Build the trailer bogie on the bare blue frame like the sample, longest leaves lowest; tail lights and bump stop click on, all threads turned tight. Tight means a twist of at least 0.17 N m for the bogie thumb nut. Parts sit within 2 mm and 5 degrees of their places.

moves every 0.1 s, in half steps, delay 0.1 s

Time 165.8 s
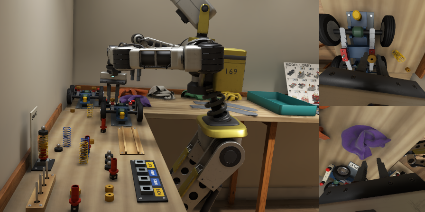C512 R475559698500600500585500447029e544520711 L456574616500600499401500516023e475519547

L500498503502620499500
L500498503500620497500
L501498502499620498500
L500498500500620500500
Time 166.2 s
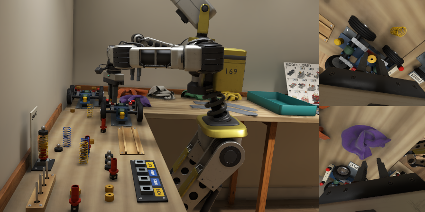C512 R475559698500600500585500447029e544520711 L456574616500600500451500587023e475518547

L500498500500620500500
L500498500500620500500
L500498500499620498500
L500498500499620498500
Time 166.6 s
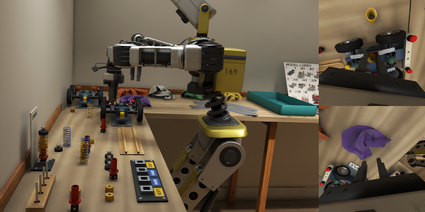C512 R475560698500600500585500447029e544520711 L456574616500600500538500592023e475517547

L500498500500610500500
L500498500500570500500
L500498500500526500500
hold
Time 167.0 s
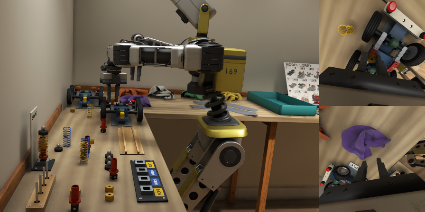C512 R475560698500600500585500447029e544520711 L456574616500600500591500542023e475516547

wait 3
L500496500
hold
hold
L500496500500450500510
L500496500500400500507e500506503
L500496500500382500500
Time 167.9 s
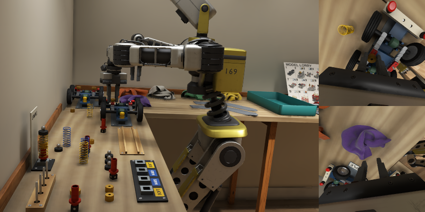C512 R475560698500600500585500447029e544520711 L456574616500600500585500553028e475516547

L500500500500380500500
L500500500500380500500
L500502500500380500500
L500502500500380500500
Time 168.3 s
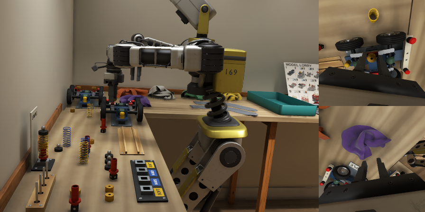C512 R475559698500600500585500447029e544521711 L456573616500600500500500600030e475517547

L500500500498380501500
L500500500498380501500e501508502
L500500500501382502500
L500500500501382502500
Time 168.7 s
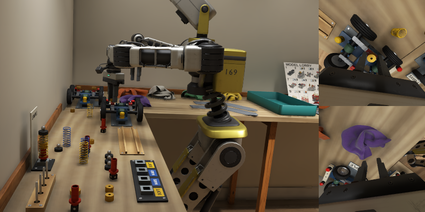C512 R475559698500600500585500447029e544521711 L456574616500600499422501562030e475518547

L500500500500380500500
L501500502500380500500
L500500500500380500500
L500500500500380500500
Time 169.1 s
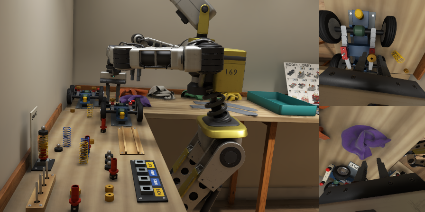C512 R475560698500600500585500447029e544521711 L456574616500600500401500489030e475519547

L500500500500380500500e502510499
L500500500498380501500
L500500500498380501500
L500500500500380500500
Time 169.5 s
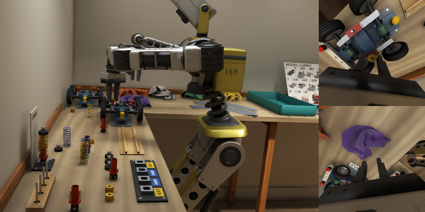C512 R475559698500600500585500447029e544520711 L456573616500600500447500415030e475520547

L500500500501380502500
L500500500498382501500
L500500500500382500500e503516500
L500500500500380500500
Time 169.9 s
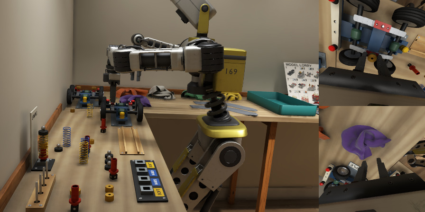C512 R475559698500600500585500447029e544520711 L456573616500600499543500410030e475522547

L499500498500380500500
L500500500500380500500
L502500499498388501500
L502500499498430501500
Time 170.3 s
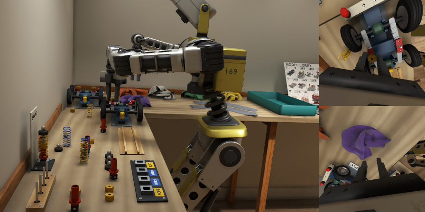C512 R475560698500600500585500447029e544520711 L456573616500600500597500477030e476524547

L501500502500476500500
hold
hold
L500500500500500500500
hold
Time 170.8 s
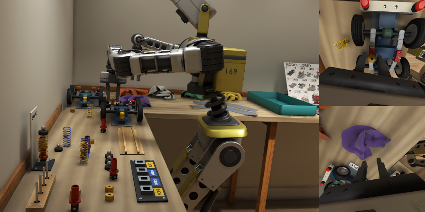C512 R475560698500600500585500447029e544520711 L456573616500600499600500498030e476525547

L500500500500526500470
L500500500500574500500
L500500500500608500500
L500500500500618500500
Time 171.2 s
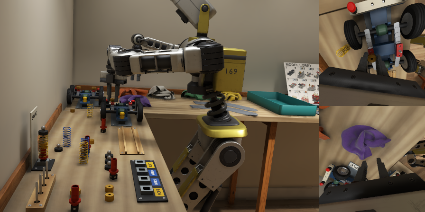C512 R475559698500600500585500447029e544520711 L456574616500600500593500463023e476524547

L499500498500620500500
L497500500500620500500
L498500501499620498500
L498500501499620498500
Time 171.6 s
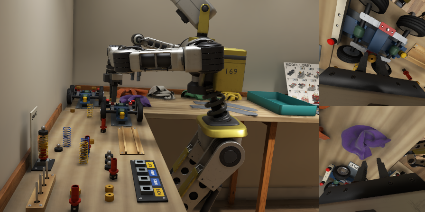C512 R475559698500600500585500447029e544520711 L456574616500600500528500404023e475522547

L498500501500620500500
L498500501500620500500
L498500501500620500500
L498500501500620500500
